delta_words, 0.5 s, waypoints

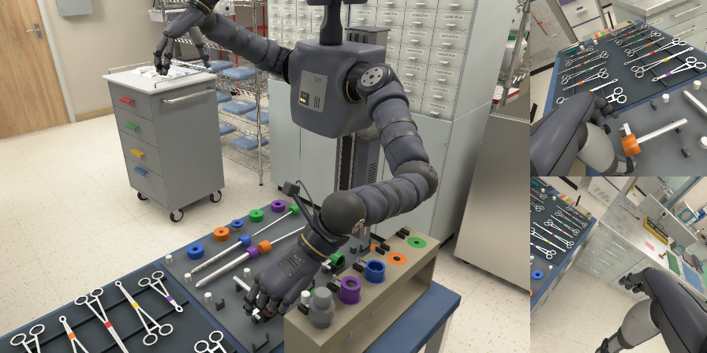R -203 196 977, 0 100 0, -83 0 -56, 96, tips 15 -12 123, 21 106 124, 4 106 125, -13 107 122, -28 104 102. L -13 528 526, -23 94 26, 75 0 66, 44, tips 15 -7 124, 15 -87 126, 6 -43 74, -10 -40 66, -21 -39 60. Base. Camera 590, -1 46 89, 100 3 0

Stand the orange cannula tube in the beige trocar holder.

R right 0 L left 6 down 28 away 6 tipaway 0 close 6t500495500i500503500m500500499r500500500l500500500 B500500500
